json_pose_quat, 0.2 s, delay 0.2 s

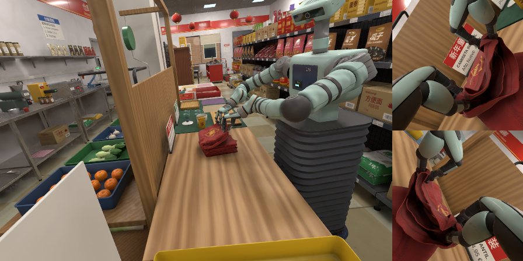R 501 -117 955, 36 3 -93, 83 45 33, 4, tips 11 27 105, 19 42 106, 2 44 107. L 498 -4 953, 36 3 -93, -86 39 -32, 0, tips 14 -28 105, 20 -39 105, 4 -39 106. Base. Camera 711 891 1333, -6 -93 -37, -99 11 -10
{"right": {"position": [0.501, -0.117, 0.955], "rotation": [0.150, 0.512, 0.839, 0.107], "gripper": 0.004, "thumb": [0.011, 0.027, 0.105], "index": [0.019, 0.042, 0.106], "middle": [0.002, 0.044, 0.107]}, "left": {"position": [0.498, -0.004, 0.953], "rotation": [0.162, -0.543, 0.819, -0.089], "gripper": 0.000, "thumb": [0.014, -0.028, 0.105], "index": [0.020, -0.039, 0.105], "middle": [0.004, -0.039, 0.106]}, "base": [0.000, 0.000, 0.000]}

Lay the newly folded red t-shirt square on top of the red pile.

{"right": {"position": [0.496, -0.117, 0.940], "rotation": [0.161, 0.507, 0.839, 0.111], "gripper": 0.000, "thumb": [0.014, 0.043, 0.100], "index": [0.017, 0.033, 0.102], "middle": [0.004, 0.036, 0.103]}, "left": {"position": [0.492, -0.004, 0.939], "rotation": [0.171, -0.545, 0.816, -0.092], "thumb": [0.014, -0.042, 0.101], "index": [0.017, -0.032, 0.102], "middle": [0.004, -0.034, 0.104]}}
